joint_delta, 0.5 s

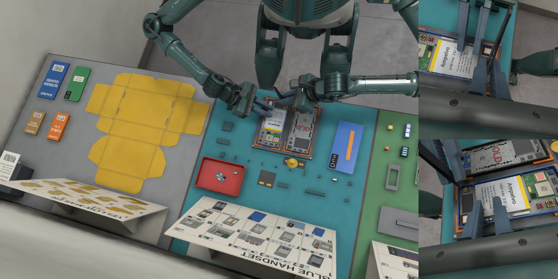R joints 30 54 -60 118 -89 42 -50, 343 -60 31, 4 82 -57, 100 -4 1, 16. L joints 51 42 -77 126 71 -51 -18, 309 -15 66, -3 -70 -71, -100 5 0, 8. Torso joints 376. Base. Camera 830 98 1178, -28 -27 -92, -24 95 -20

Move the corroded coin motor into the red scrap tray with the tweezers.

R497498498495499497497500 L514499511512512486514499 B500500500
